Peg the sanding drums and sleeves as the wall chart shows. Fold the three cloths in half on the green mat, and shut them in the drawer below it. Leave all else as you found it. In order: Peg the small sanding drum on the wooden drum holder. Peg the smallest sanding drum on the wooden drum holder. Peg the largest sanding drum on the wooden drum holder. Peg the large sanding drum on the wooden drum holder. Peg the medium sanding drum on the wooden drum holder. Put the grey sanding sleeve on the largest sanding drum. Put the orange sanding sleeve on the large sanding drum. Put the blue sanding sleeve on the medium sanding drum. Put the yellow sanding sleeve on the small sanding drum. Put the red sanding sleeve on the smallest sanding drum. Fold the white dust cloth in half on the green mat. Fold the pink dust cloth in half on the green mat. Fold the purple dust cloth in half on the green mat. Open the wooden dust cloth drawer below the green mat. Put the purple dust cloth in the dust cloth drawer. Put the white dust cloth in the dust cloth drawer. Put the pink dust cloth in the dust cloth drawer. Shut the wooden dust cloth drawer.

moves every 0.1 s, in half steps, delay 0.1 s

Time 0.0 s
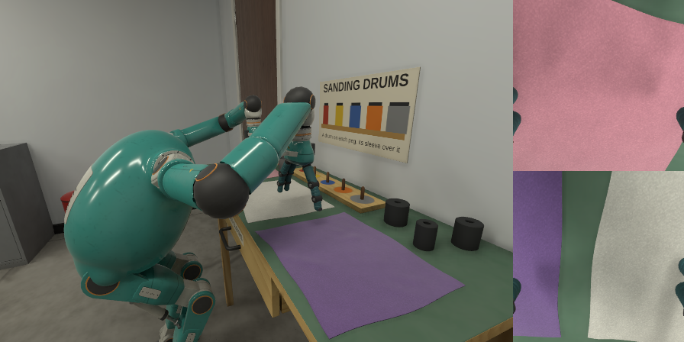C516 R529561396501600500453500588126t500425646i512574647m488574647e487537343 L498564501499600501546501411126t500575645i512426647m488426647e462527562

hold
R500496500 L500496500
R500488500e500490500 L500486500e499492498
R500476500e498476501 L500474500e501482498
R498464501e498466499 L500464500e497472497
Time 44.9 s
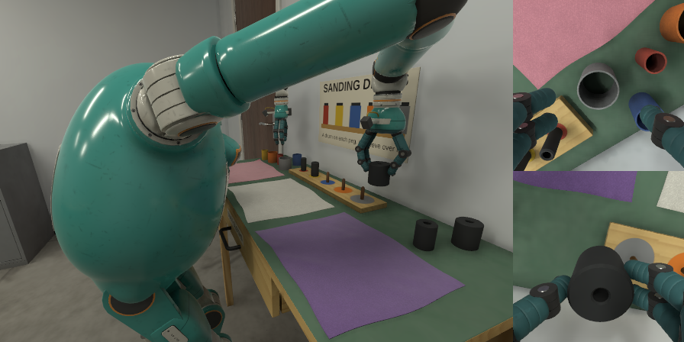C516 R579544396500600501443500582041t500470645i512528646m488530646e551474327 L529544508500600500534500594069t500544645i512457646m488458647e457481532

R486512541
R491514527
R494514516
R496508507
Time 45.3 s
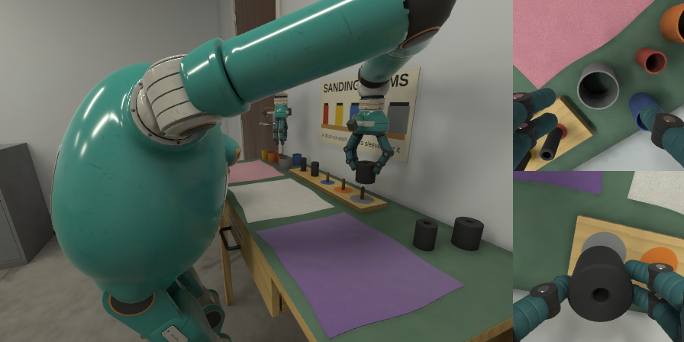C516 R576547405500600501443499582041t500470645i512528646m488530646e553475335 L529544508500600500534500594069t500544645i512457646m488458647e457481532

R499502502
hold
hold
R502502499
R502504499
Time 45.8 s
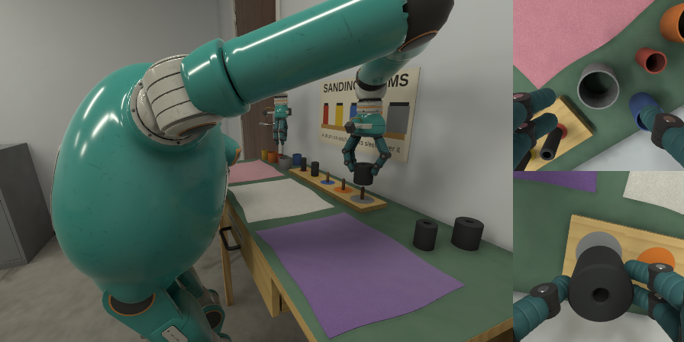C516 R575548406500600501443499582041t500470645i512528646m488530646e553475336 L529544508500600500534500594069t500544645i512457646m488458647e457481532

R502508499
R502512501
R502516501
R500520500
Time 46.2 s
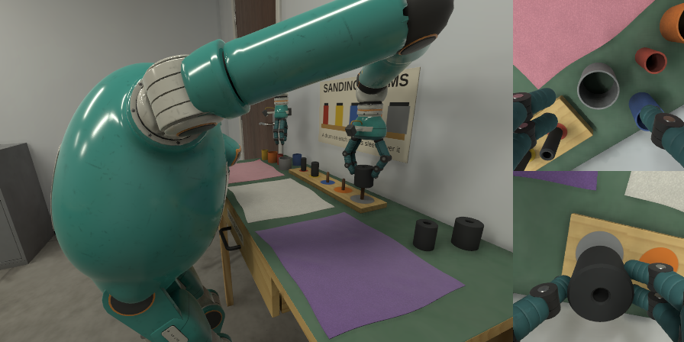C516 R576550406500600501443499582041t500470645i512528646m488530646e553476336 L529544508500600500534500594069t500544645i512457646m488458647e457481532

R500524500
R500526500
R500524500
R498522501
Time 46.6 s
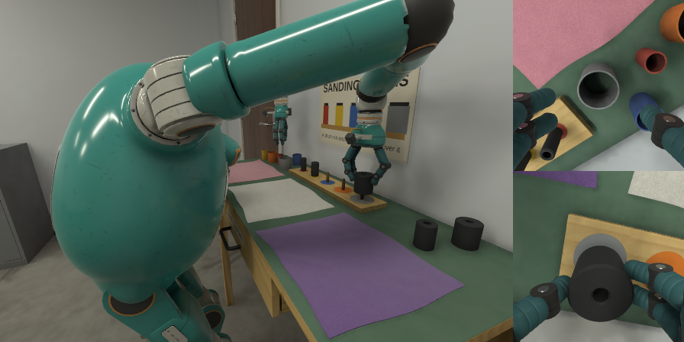C516 R576555406500600501443499582041t500470645i512528646m488530646e554479337 L529544508500600500534500594069t500544645i512457646m488458647e457481532

R498518501
R500514500
R500510500
R500506500
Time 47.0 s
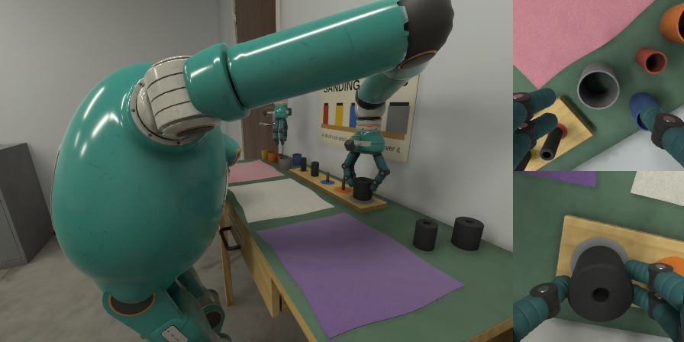C516 R576559406500600501443499582041t500470645i512528646m488530646e554481337 L529544508500600500534500594069t500544645i512457646m488458647e457481532

R500502500
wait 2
R500500500t500509498i500493499m500492499
Rt500499500i500499500m500499500
Rt500498500i500501500m500501500
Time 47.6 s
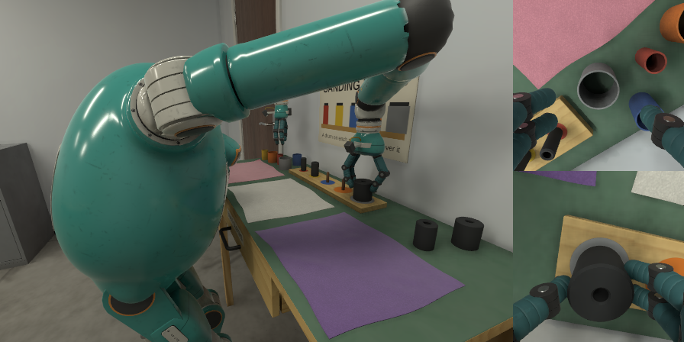C516 R576560406500600501443499582042t500470645i512529647m488530647e555481337 L529544508500600500534500594069t500544645i512457646m488458647e457481532

Rt500498500i500503500m500503500
Rt500497500i500504500m500504500
Rt500495500i500507500m500506500
Rt500494500m500504500
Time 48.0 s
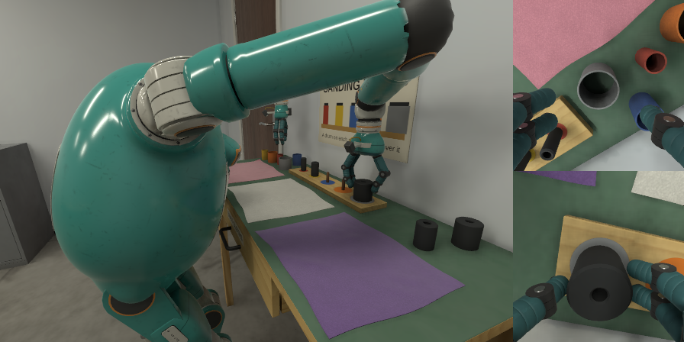C516 R576560406500600501443499582049t500466645i512532647m488533647e555481337 L529544508500600500534500594069t500544645i512457646m488458647e457481532

Rt500496500m500503500
hold
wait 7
R500490500
R500480500
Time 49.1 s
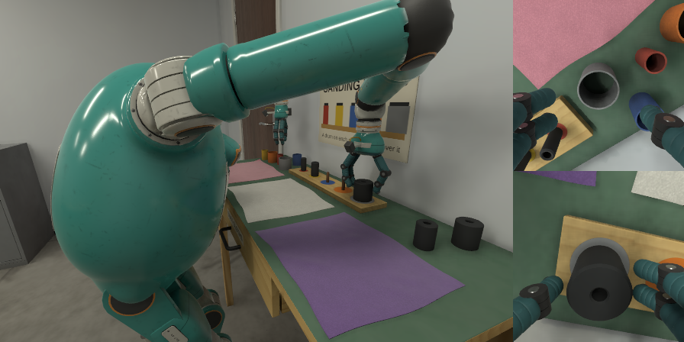C516 R576560406500600501443499582058t500462645i512537647m488537647e555481337 L529544508500600500534500594069t500544645i512457646m488458647e457481532

R502468499
R503462495
R512462476500502500500
R525472454500504500500e491484465
